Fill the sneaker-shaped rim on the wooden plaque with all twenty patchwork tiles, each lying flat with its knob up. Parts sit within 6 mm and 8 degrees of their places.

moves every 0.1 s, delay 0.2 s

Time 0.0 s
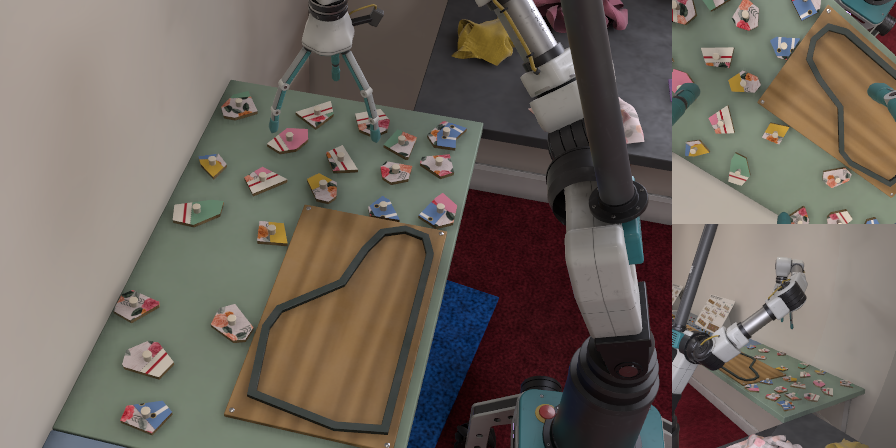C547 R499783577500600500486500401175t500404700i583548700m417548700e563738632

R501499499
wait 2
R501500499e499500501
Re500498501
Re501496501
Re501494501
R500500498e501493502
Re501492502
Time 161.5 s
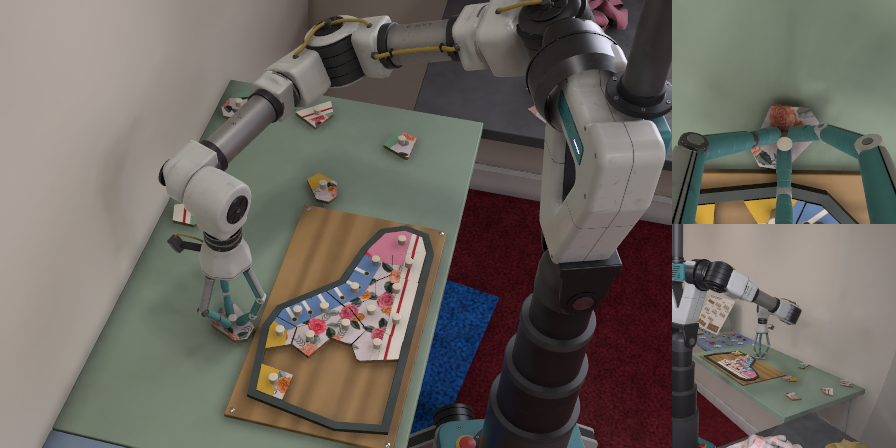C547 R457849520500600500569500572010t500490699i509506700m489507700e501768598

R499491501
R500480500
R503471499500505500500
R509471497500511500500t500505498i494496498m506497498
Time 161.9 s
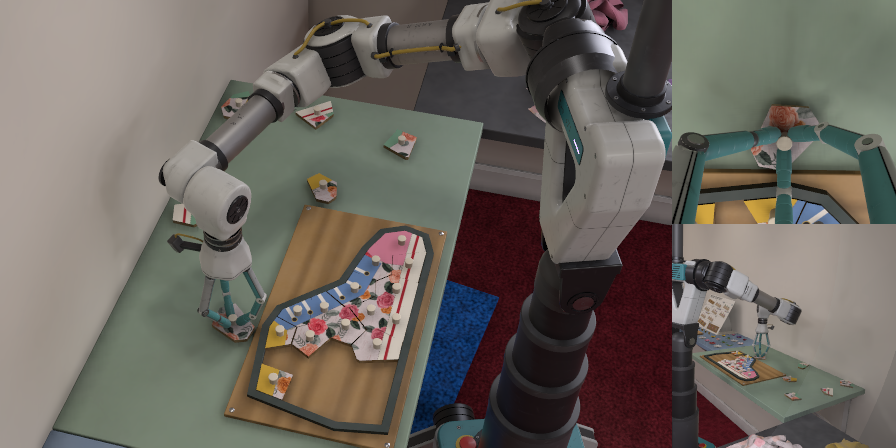C547 R457848520500600500569500572010t500490700i509506700m489506700e501767599

R518476492500522499500
R528482487499532499500
R538489482499543499500m506496497
R544494479500551500500i493496497m507496497
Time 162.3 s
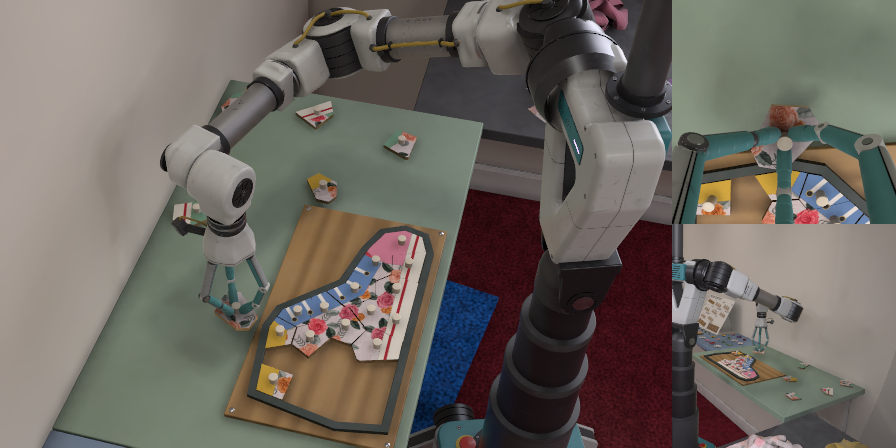C547 R461838518500600500580500560010t500490699i510506700m489507700e500765600

R548498478500555499500i492496497
R549500477500557499500
R549501477500557499500
R548502477500556499500
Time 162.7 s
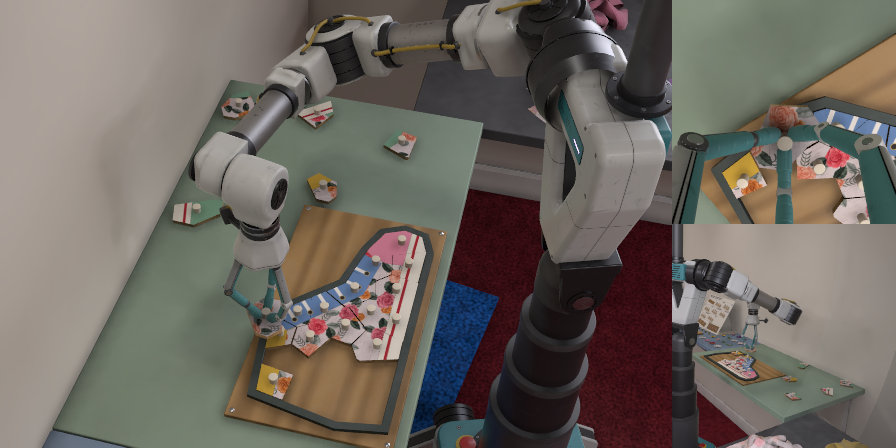C547 R479835510499600500600501498009t500490699i509506700m489507699e502771597

R544503479500551500500e500516477
R539505482500545500500e495506480
R528509487500533500500e492498484
R518513492500522499500e495500487
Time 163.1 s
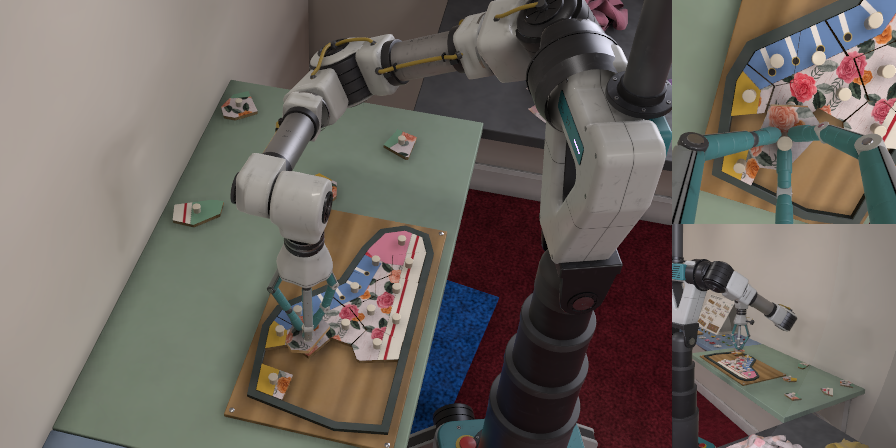C547 R494836502499600500581501442009t500490699i509506700m489507699e503777592

R508519496500512499500
R503521499
R500517501
R499510501499500499500
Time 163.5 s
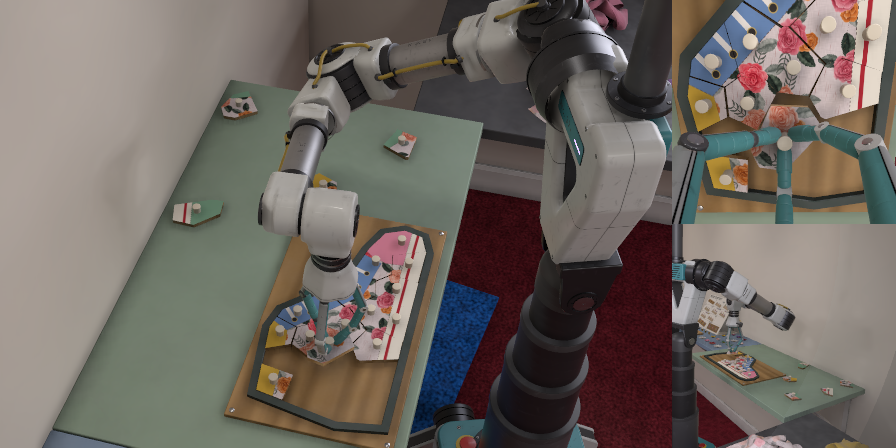C547 R499840500499600500568501427009t500490699i509506700m489507699e503778590

hold
hold
hold
R499504502500503500500
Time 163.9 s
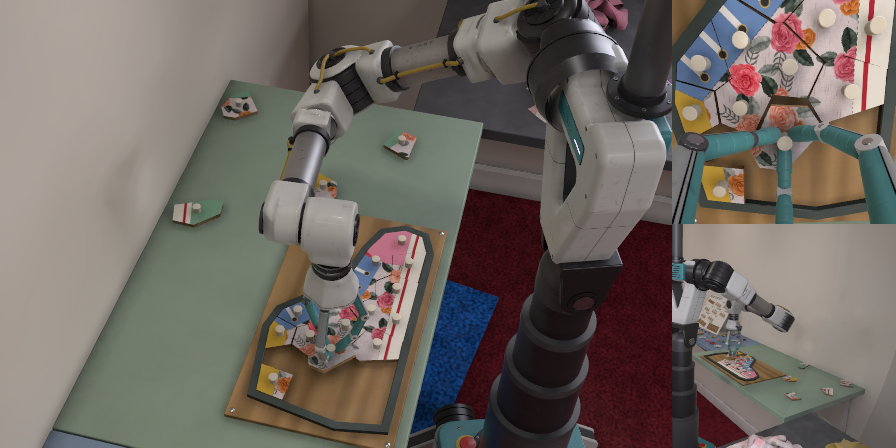C547 R499843500500600500568500427009t500490699i509506700m489507699e504779591

R499507503500505500500
R499510503500505500500
R499511502
R500510503
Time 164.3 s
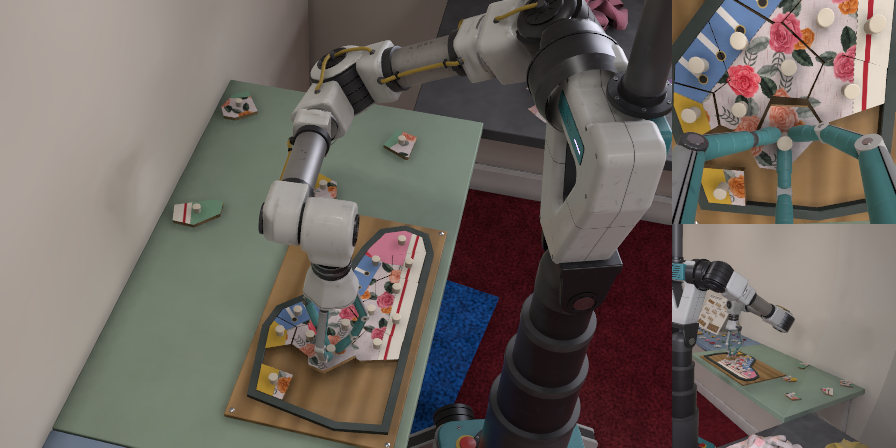C547 R499844500500600500565500424009t500490699i509506700m489507699e504779591

R500508504
R500506505
Rt500504499i494497498m505497498
Rt500501499i498499499m502499499
